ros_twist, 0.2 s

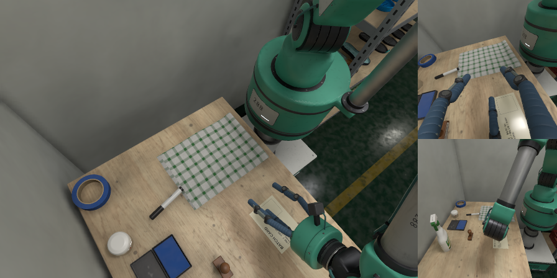R 432 282 138, -4 -81 -59, -88 -25 40, 84. Camera 690 305 822, -31 -35 -88, -81 59 5

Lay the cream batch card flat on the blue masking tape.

twist: {linear: {x: -0.001, y: 0.173, z: -0.109}, angular: {x: -0.41, y: -0.04, z: 0.80}}
gripper: {position: 0.084}
